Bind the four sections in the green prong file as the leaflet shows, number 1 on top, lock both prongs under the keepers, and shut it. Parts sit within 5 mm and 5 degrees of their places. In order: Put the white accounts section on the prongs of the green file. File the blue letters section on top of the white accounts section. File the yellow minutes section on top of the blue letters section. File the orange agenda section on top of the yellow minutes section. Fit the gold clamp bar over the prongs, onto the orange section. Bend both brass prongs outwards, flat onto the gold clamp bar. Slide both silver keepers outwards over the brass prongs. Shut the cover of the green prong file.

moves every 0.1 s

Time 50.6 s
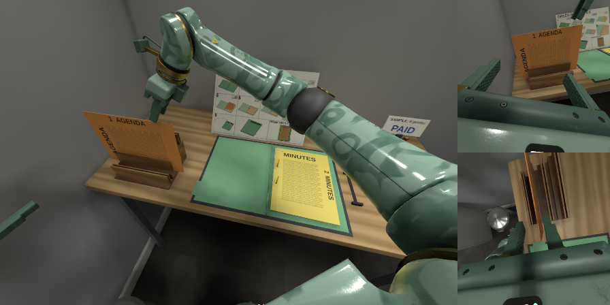C546 R448568352450586506521505598032e540550327 L387578300533506594588534467110e387588179 E478546

R485501504
hold
hold
hold
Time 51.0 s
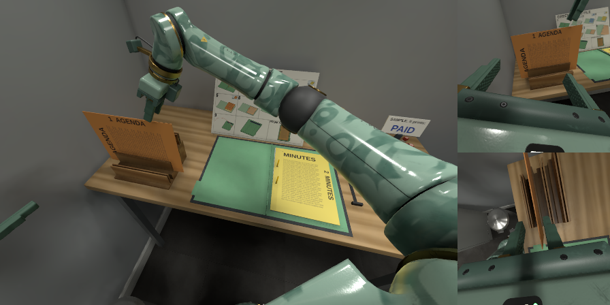C546 R445569353451587506522505597032e535549326 L387578300533506594588534467110e387588179 E478546

hold
R500507501500500500497
R501514502500500500495
R501520501
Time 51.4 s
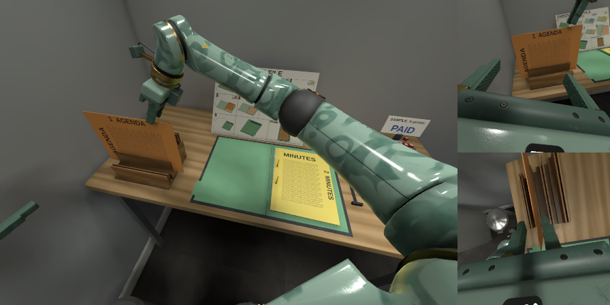C546 R445573353451587506522505597027e536551326 L387578300533506594588534467110e387588179 E478546

R501522500500500500497
R501520500
R501516499
R500508499
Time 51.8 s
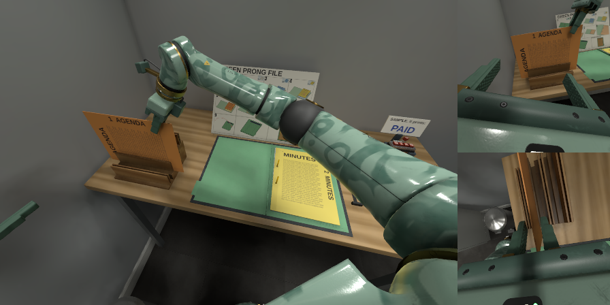C546 R445581353451587506522505597024e537556325 L387578300533506594588534467110e387588179 E478546

hold
R500499500
hold
R500499500500500500476
hold
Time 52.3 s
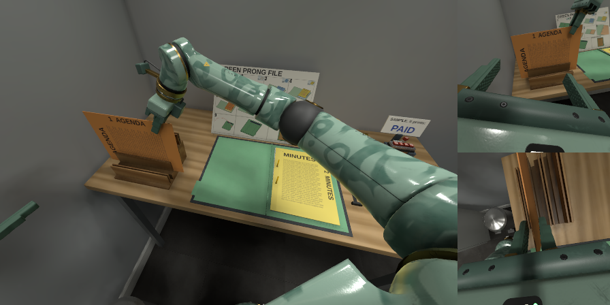C546 R445581354451587506522505597004e537556325 L387578300533506594588534467110e387588179 E478546

hold
R501500500
hold
hold
R501491500
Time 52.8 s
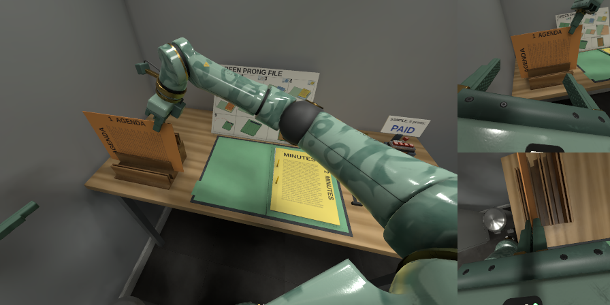C546 R445581354451587507522505597001e537556325 L387578300533506594588534467110e387588179 E478546

R502480501
R505466500500500503500
R512459499501500507500
R523472496502500510500e530509504
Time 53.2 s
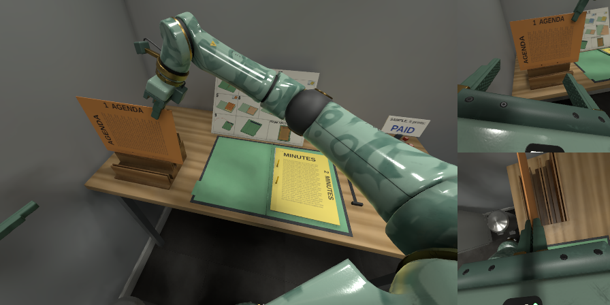C546 R448568354446584508522505597001e539551327 L387578300533506594588534467110e387588179 E478546

R531487494503500514500
R537496492503500516500
R540497490503500517500
R542497489504501518500
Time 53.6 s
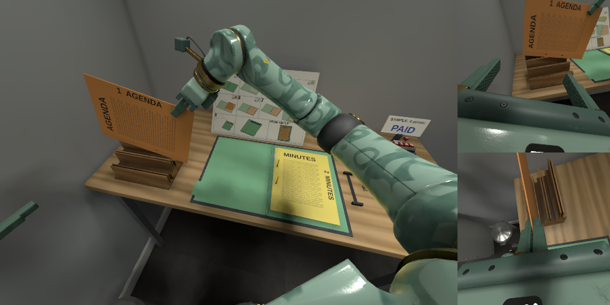C546 R464565350428568513522505598001e560564325 L387578300533506594588534467110e387588179 E478546

R542498489504501519500
R543498489503501519500e551538469
R543498490503500518500e547534464
R542498490504501518500
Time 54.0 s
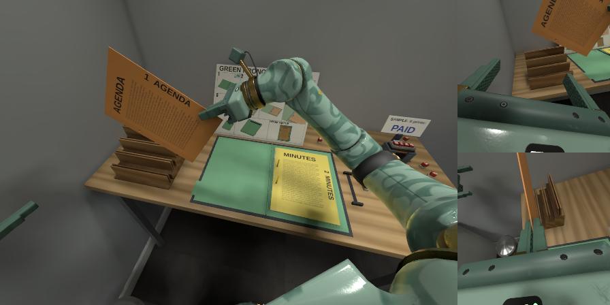C546 R483564346413545517522505598001e582579313 L387578300533506594588534467110e387588179 E478546

R542497490504501518500
R542497490504501518500
R542497491504501517500e529523450
R542497491503501517500e520524448
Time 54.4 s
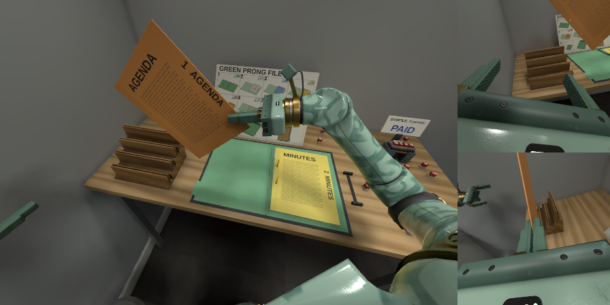C546 R501563342404521520522505598001e598590293 L387578300533506594588534467110e387588179 E478546

R542498491503501518500e512525447
R544499490503502518500e504526447
R545500491501503518500e497525448
R544503491497504517500e493521450
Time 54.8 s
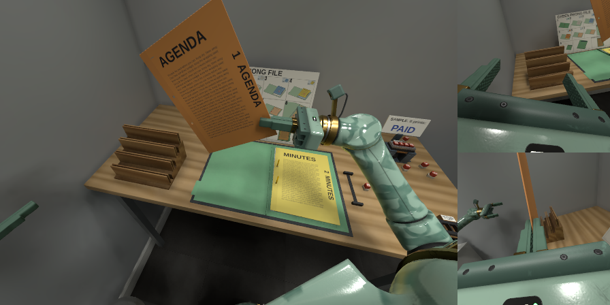C546 R520563338403495523523508597001e601600270 L387578300533506594588534467110e387588179 E478546

R543508490494505515500e491516452
R538513491490505512500
R533517492486506510500
R527519493483506508500
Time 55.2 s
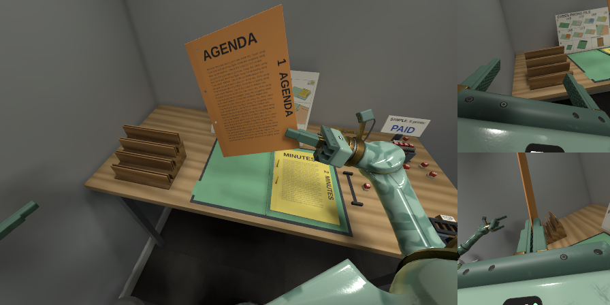C546 R535568334407484533528527592001e598605252 L387578300533506594588534467110e387588179 E478546

R524521493483506506500
R523521493483506505500
R522521493482506505500
R522520493482506505500
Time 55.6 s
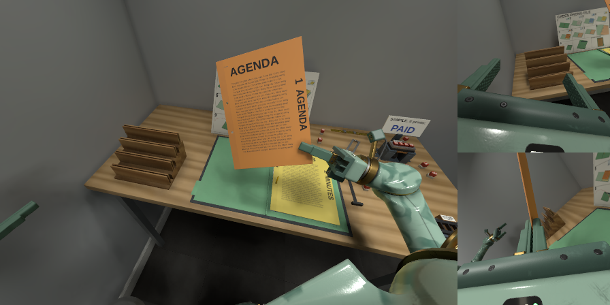C546 R545578331411487545532552579001e598604238 L387578300533506594588534467110e387588179 E478546

R522520493483506505500
R522520493484506505500
R522520493483506505500
R522521493483506505500
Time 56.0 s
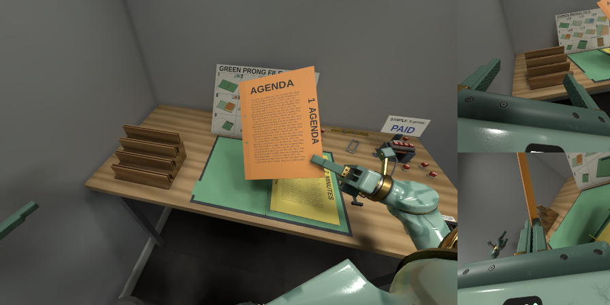C546 R554586328417494555534573560001e598600227 L387578300533506594588534467110e387588179 E478546

R522521493483506505500
R521520493484506505500
R522520493484505505500
R522521492483505505500
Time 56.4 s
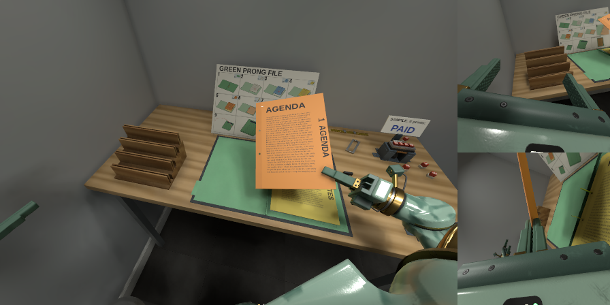C546 R564595325422503562532587536001e599596220 L387578300533506594588534467110e387588179 E478546

R522521492483506505500
R522521492484506505500e501492488
R521520492484506505500e502492491
R520519493484505504500e504491492
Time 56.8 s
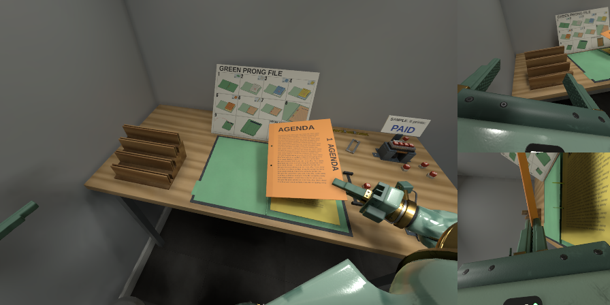C546 R573605322427514567528596510001e600592214 L387578300533506594588534467110e387588179 E478546

R518517493486505504500e505491494
R514513494490504503500
R510509496493503502500
R505504498
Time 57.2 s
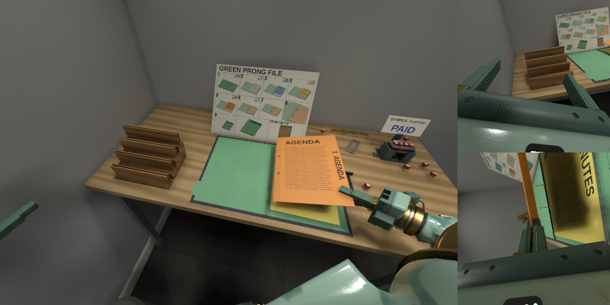C546 R579610320430521568524597495001e602588212 L387578300533506594588534467110e387588179 E478546

hold
hold
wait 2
R500503500
R501507500500499501500
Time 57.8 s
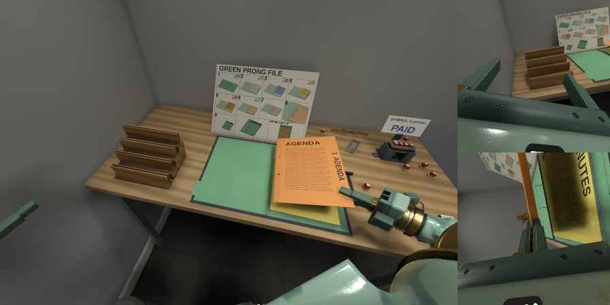C546 R579611320430521568524597495001e602588212 L387578300533506594588534467110e387588179 E478546

R501508500
R500506500
R500507500
R500508499
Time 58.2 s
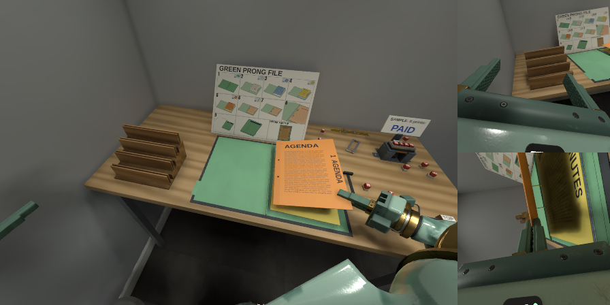C546 R579614320429521567523597495001e602589213 L387578300533506594588534467110e387588179 E478546

R500510499
R499510500
R499506500
hold
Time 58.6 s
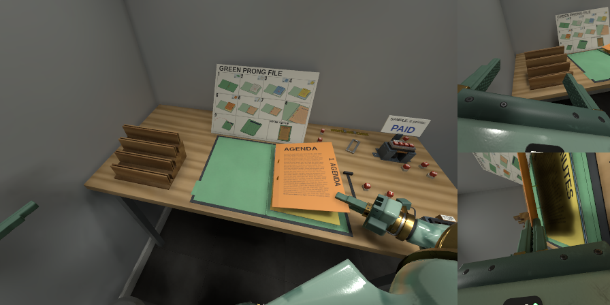C546 R579618320429521568523597495001e601591213 L387578300533506594588534467110e387588179 E478546

hold
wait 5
R499500501500500500517
hold
hold
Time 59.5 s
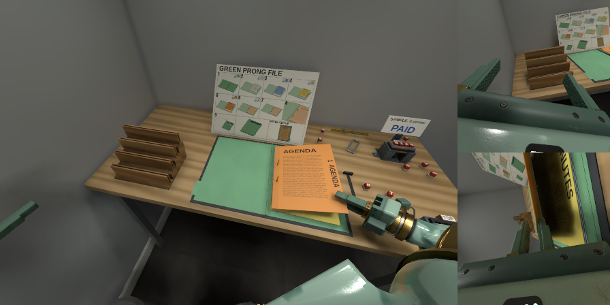C546 R579618320430521568524597494018e601591213 L387578300533506594588534467110e387588179 E478546

hold
R501500499500499499503
R501502499500500496500
R500505500499500493507
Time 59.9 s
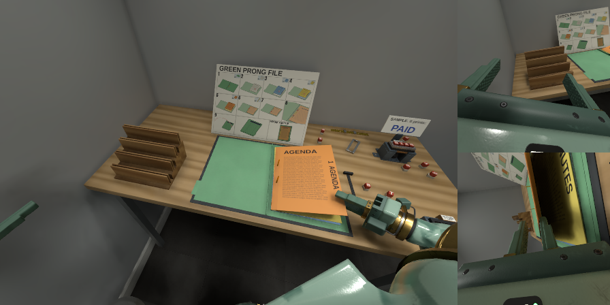C546 R579618320430523568526596495021e601590213 L387578300533506594588534467110e387588179 E478546

R500507500497500489500
R501509499496499486508
R501509499497499485500
R502510499497500484506
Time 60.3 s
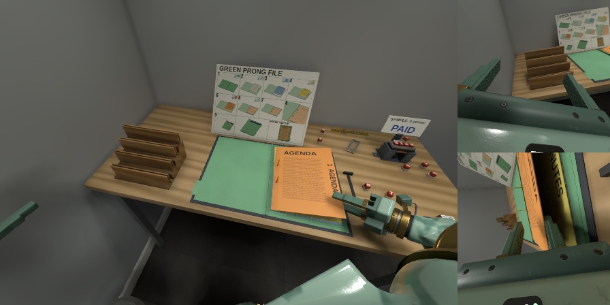C546 R579622320435538566544590491037e606586213 L387578300533506594588534467110e387588179 E478546

R504510498496500484500
R507507498496500485500
R512505497497500486500
R513503497498500488500
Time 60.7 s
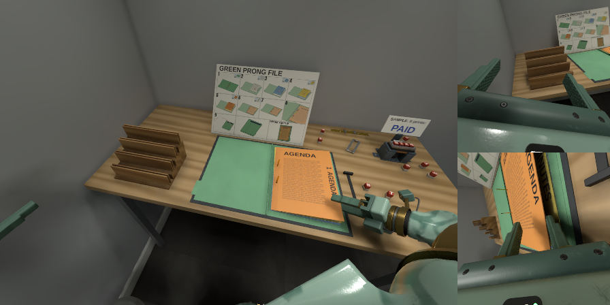C546 R582625319446555563563577486043e611579213 L387578300533506594588534467110e387588179 E478546

R510501497498500491500
R506500499499500495500
hold
hold
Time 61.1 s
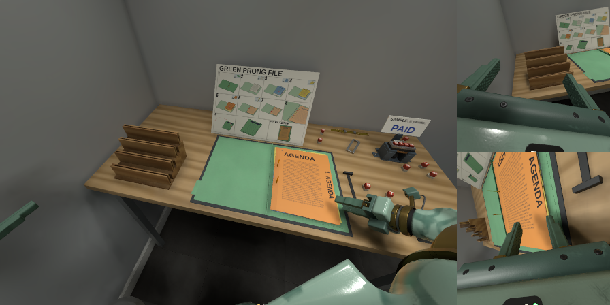C546 R585626318451561563569571485043e613576213 L387578300533506594588534467110e387588179 E478546

hold
R498492500500500499500e495505498
R495483501499500499503e494506497
R488475506499500498500e501502504
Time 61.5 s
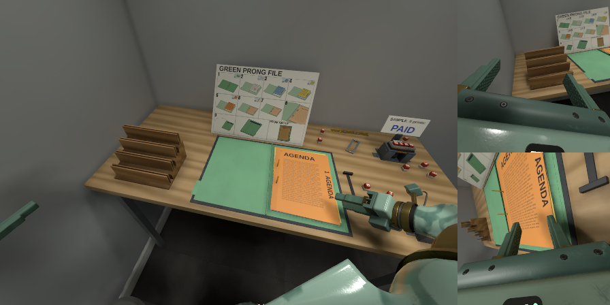C546 R584621319452562562570570484046e612578213 L387578300533506594588534467110e387588179 E478546

R481472514500500498504
R473480523500500498500
R466490530500500499504
R464497534
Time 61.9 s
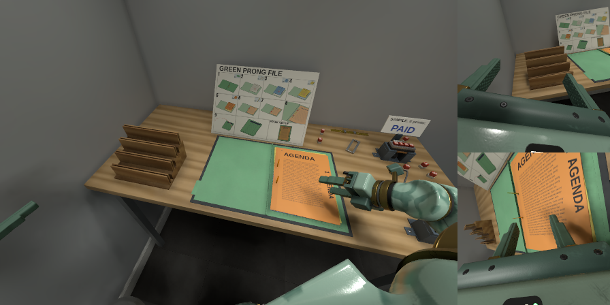C546 R571614329454563562572568484054e616580223 L387578300533506594588534467110e387588179 E478546

R464500536500499500505
R464501536499499498500
R465501536499499496505
R469500534500498494500
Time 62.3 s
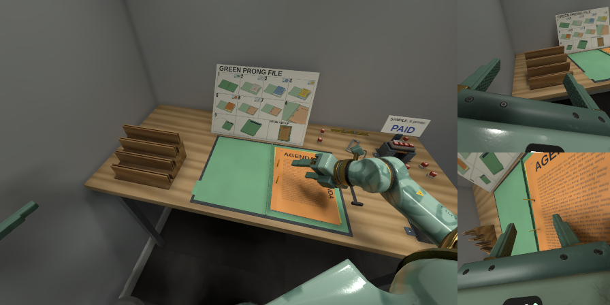C546 R556614345455565561574565484064e616588246 L387578300533506594588534467110e387588179 E478546

R473499532500497493504
R477499528499497493500
R482499523499497493500
R487499519499498493500
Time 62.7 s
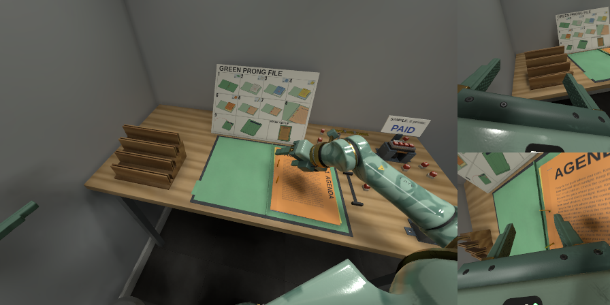C546 R547614356460570559581557487068e615588267 L387578300533506594588534467110e387588179 E478546

R489499516500498493504
R490498515500498493500
R490498515499497493504
R489498517499497492500
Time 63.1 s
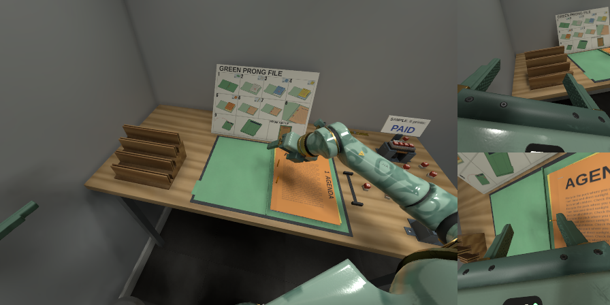C546 R542613363466575557587548489076e612585280 L387578300533506594588534467110e387588179 E478546

R489498519499497491503
R489497520499497490500
R488496520499496490504
R487496520499496489500e482489531
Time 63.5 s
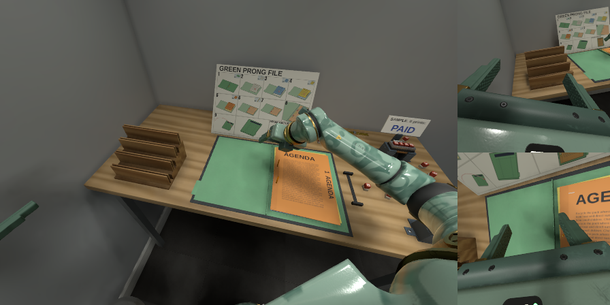C546 R537612372475580554594534493083e605583293 L387578300533506594588534467110e387588179 E478546

R488496520499496489500e484483531
R491496517500497491500e487483526
R494497512500498494500e491488518
R497498506e495494509
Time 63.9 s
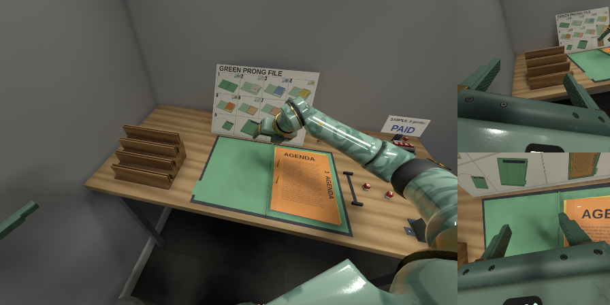C546 R533611379483583553597522497083e599577304 L387578300533506594588534467110e387588179 E478546

R499499502500500500503
hold
R500499499500500500500
hold
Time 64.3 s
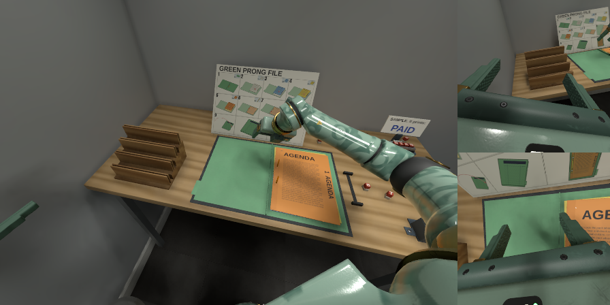C546 R533611379483583553597522496086e598577305 L387578300533506594588534467110e387588179 E478546

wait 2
R500500500
hold
B501493495
B503481486
B505467477
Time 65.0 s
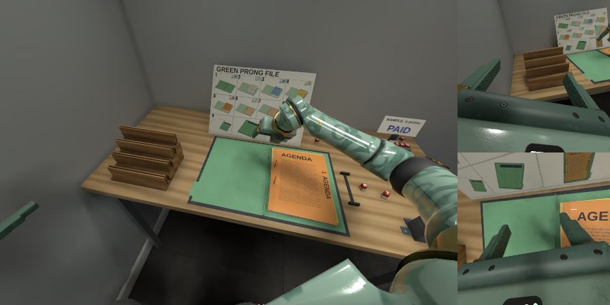C545 R534611379483583553598522496086e600577305 L387579300533506594588534467110e388588180 E478546

B507456469
B507447463
B507443459
B508442459
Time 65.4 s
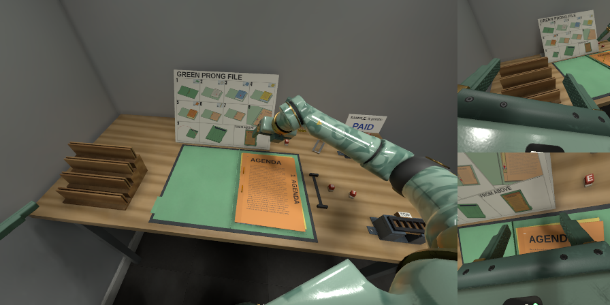C546 R533611379483583553597522496086e598577304 L387578300533506594588534467110e387588179 E478546

B508445460
B507451465
B505461472
B504473481
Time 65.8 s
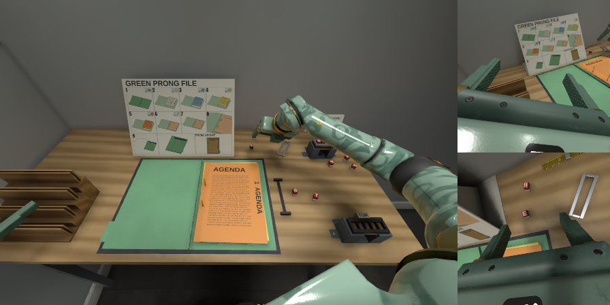C546 R533611379483583552597523496086e598577304 L386578300533507594588534467110e386588179 E478546

B502486490
hold
hold
hold
